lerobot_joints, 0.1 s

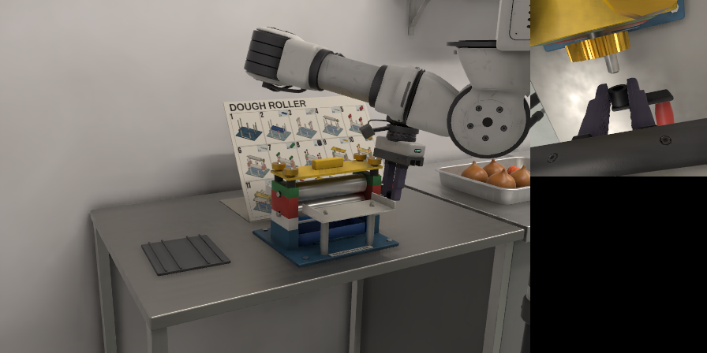R joints 0 104 96 130 -97 -84 1, 417 -308 79, 9 11 -99, 77 -64 0, 21. Torso joints 688. Base. Camera 249 806 400, 38 -89 -25, -92 -39 0
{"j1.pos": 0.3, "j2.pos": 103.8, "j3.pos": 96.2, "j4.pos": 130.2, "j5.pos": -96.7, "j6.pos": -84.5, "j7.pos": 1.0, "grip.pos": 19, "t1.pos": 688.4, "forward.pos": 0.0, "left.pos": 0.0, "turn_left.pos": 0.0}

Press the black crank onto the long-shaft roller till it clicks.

{"j1.pos": 0.1, "j2.pos": 103.7, "j3.pos": 96.4, "j4.pos": 130.3, "j5.pos": -96.4, "j6.pos": -84.4, "j7.pos": 1.1, "grip.pos": 0, "t1.pos": 688.3, "forward.pos": 0.0, "left.pos": -0.1, "turn_left.pos": 0.0}
